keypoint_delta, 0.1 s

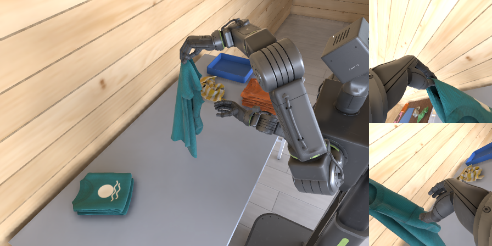R 103 711 835, -100 4 -3, -3 0 100, 51, tips 12 8 104, 18 71 106, 3 72 105, -10 72 102, -24 73 92. L -22 460 813, -58 82 -3, 82 57 -8, 0, tips 10 -35 104, 19 -40 105, 3 -41 106, -11 -38 102, -24 -40 92. Base. Camera 981, -3 68 73, 100 5 0

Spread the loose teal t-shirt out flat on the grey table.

R484502474493500527509500526t500499500i500501500r500500500l500499500 L502500510503503499496498500t507468481i496517491m501513493l500500500 B500500500
